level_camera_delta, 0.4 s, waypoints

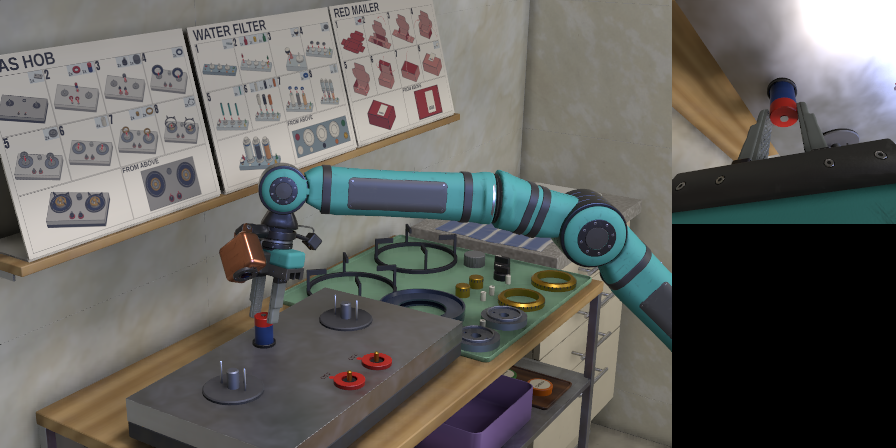R -128 692 1591, -15 97 -19, 78 0 -62, 31. Camera 831, 0 31 95, 100 0 0

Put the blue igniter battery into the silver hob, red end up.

R501512500500501500490
